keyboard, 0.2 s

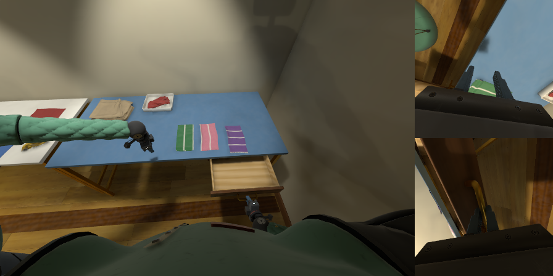R 261 942 236, -5 61 79, 5 79 -61, 12. L -347 710 480, -1 99 17, -39 -16 91, 44. Base. Camera 1669, 0 79 61, 100 0 0

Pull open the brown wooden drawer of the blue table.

R> s3 x6
